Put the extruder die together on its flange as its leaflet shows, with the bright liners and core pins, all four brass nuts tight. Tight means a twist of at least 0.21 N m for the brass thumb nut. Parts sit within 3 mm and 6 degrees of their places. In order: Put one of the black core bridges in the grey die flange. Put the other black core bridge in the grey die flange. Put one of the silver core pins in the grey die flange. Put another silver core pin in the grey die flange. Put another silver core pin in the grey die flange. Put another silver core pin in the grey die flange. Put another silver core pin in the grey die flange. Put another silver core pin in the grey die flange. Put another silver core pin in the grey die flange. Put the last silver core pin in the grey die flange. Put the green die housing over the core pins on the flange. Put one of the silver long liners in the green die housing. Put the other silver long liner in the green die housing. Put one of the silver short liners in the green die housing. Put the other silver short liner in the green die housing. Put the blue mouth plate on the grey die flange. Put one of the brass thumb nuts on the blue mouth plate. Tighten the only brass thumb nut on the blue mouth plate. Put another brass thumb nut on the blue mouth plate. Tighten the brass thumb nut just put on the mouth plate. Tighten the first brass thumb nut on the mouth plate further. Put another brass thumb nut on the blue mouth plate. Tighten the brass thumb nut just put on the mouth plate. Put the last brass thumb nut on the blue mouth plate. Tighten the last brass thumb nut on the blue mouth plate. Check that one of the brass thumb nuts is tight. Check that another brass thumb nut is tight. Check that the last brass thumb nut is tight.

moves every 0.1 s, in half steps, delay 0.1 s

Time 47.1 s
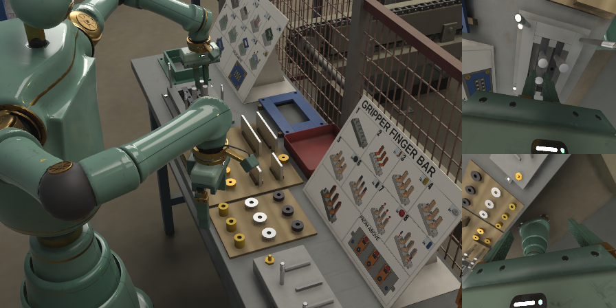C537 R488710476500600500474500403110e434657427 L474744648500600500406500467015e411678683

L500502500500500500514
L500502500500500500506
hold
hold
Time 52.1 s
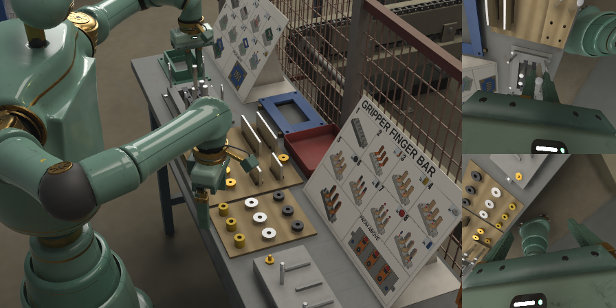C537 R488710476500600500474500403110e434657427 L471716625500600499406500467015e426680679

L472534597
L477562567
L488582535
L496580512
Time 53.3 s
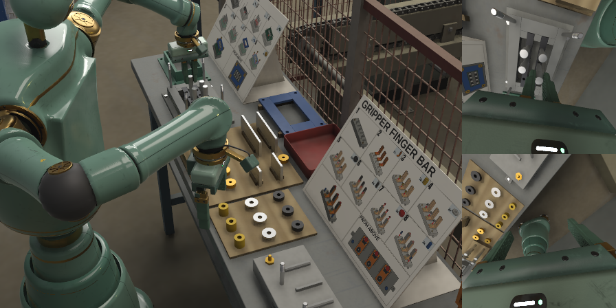C537 R488710476500600500474500403110e434657427 L466738646500600500406500467015e405675684

L499500498
L499504498
L499506498
L499508498
L499510498
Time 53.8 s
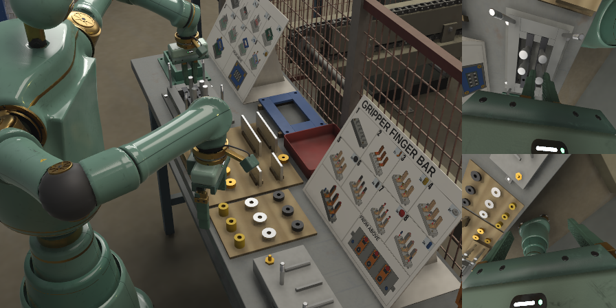C537 R488710476500600500474500403110e434657427 L466739645500600500406500467015e405675684

L500510500
L500510500
L498510501
L498510501
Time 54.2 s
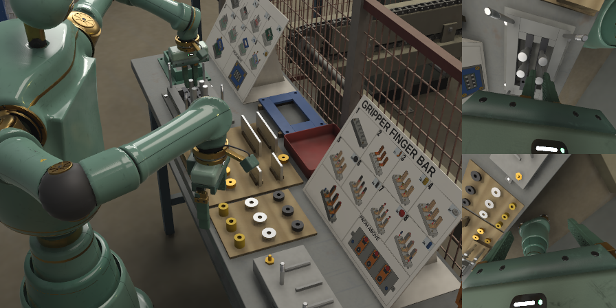C537 R488710476500600500474500403110e434657427 L466742645500600500406500467015e405675684

L500510500
L500510500
L498508501
L498504501
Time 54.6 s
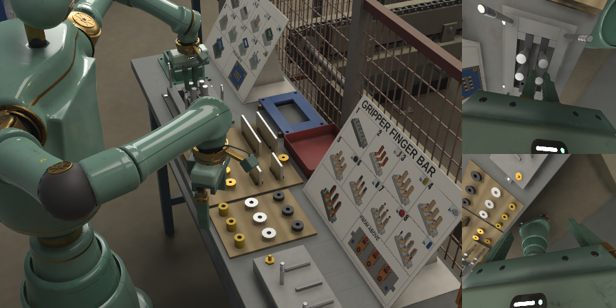C537 R488710476500600500474500403110e434657427 L466744645500600500406500467015e406676684

hold
hold
L500500500
hold
hold
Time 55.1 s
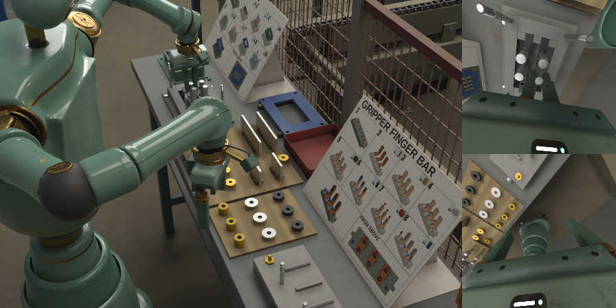C537 R488710476500600500474500403110e434657427 L466744645500600500406500467015e406676684

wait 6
L500500500500500500514
L500500500500500500506
hold
hold
hold
hold
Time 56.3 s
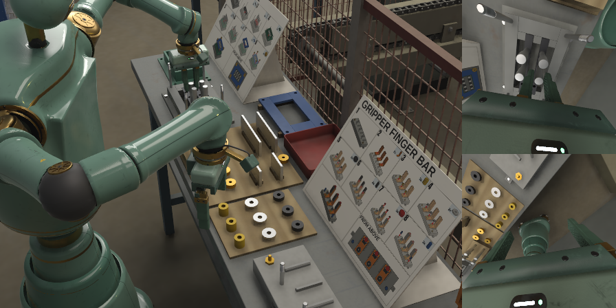C537 R488710476500600500474500403110e434657427 L466744645500600500406500467021e406676684

L498492501
L498478501
L505462490
L517452467
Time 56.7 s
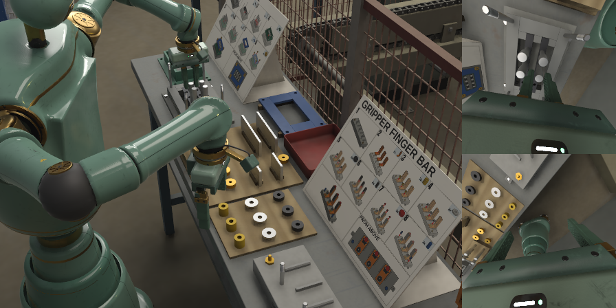C537 R488710476500600500474500403110e434657427 L466741645500600500406500467021e405675684

L532458444500500500509
L541478424
L541494408
L539498403
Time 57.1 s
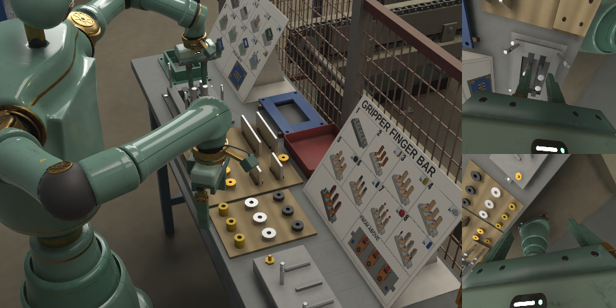C537 R488710476500600500474500403110e434657427 L473734632500600500406500467030e417680682

L532498401
L523498401
L516500399
L509500398
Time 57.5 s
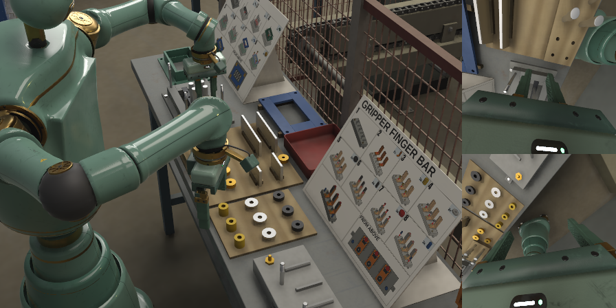C537 R488710476500600500474500403110e434657428 L480734611500600500406500467030e438689672

L503500398
L495500401
L492508415
L493518445
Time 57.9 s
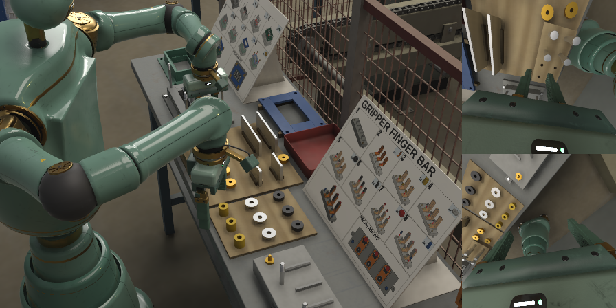C537 R488710476500600500474500403110e434657428 L480735590500600501406500467030e454690659

L496522474
L496516491
L499508498
hold
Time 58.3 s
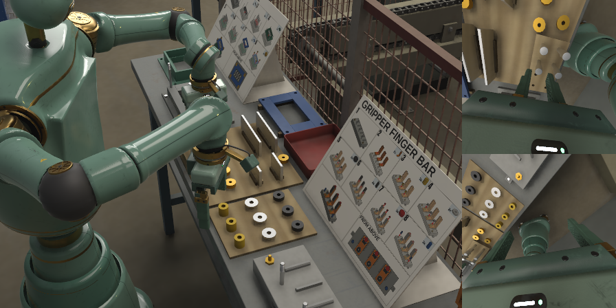C537 R488710476500600500474500403110e434657427 L480739584500600500406500467030e458693653

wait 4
L498498501
hold
hold
hold
L498520501
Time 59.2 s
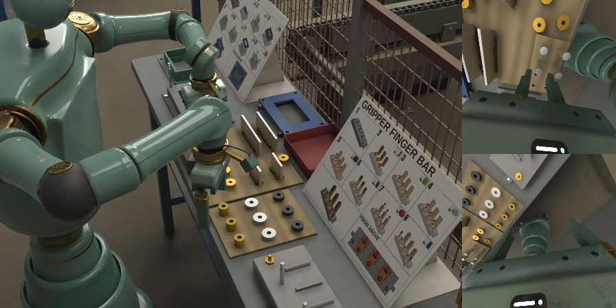C537 R488710476500600500474500403110e434657427 L480739584500600500406500467030e458693653

L500538500
L500540500
L500530500
L500516500
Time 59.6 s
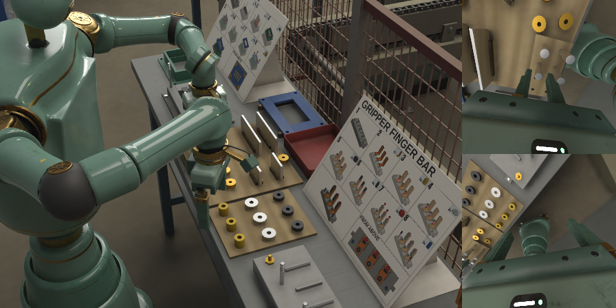C537 R488710476500600500474500403110e434657427 L480745584500600500406500467030e457697653

hold
L498500501
L498500501500500500470
hold
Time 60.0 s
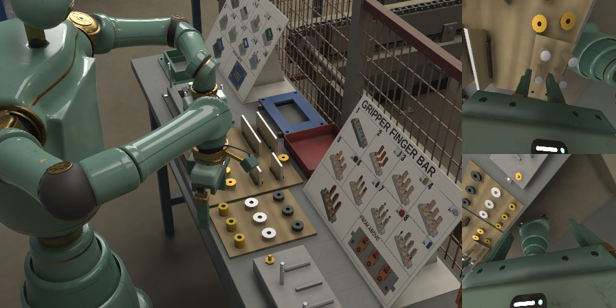C537 R488710476500600500474500403110e434657427 L480747584500600500406500467030e457699653

hold
hold
L499496498
L500478500
L499456503
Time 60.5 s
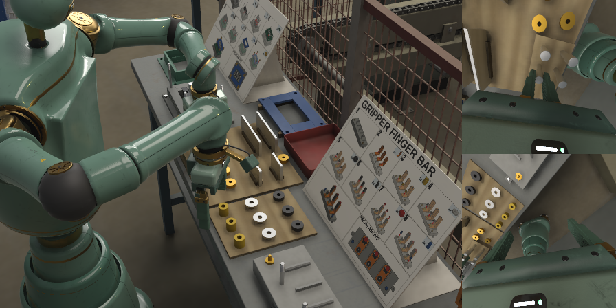C537 R488710476500600500474500403110e434657427 L480746584500600500406500467015e457699653

L497428510
L495408519
L493402542
L492412566
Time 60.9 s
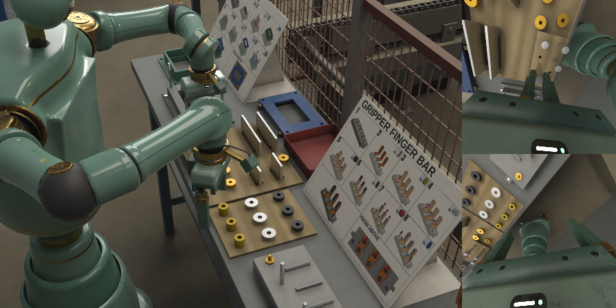C537 R488710476500600500474500403110e434657427 L479730587500600500406500467015e458689655

L487432587
L487452602
L488468610
L487482613
